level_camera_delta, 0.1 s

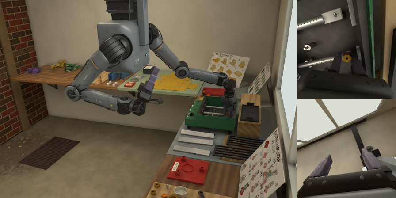R 13 389 1272, 43 -89 -14, 17 -7 98, 94. L 524 849 1765, 0 100 -1, 71 0 -71, 31. Base. Camera 932, -2 38 93, 100 5 0

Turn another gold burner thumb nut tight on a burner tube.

R500500500 L500500500500444500500
